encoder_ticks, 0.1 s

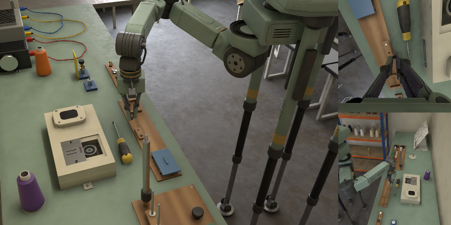R joints 52 105 -81 122 -73 89 -17, 613 77 894, 0 0 -100, 100 -4 0, 8. Torso joints 616. Base. Camera 668 1017 1626, -15 -78 -61, -99 16 4
2645,3243,1126,3441,1222,3062,1858,8,616,0,0,2048

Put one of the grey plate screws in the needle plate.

2573,3219,1131,3340,1202,3108,1541,7,616,0,0,2048
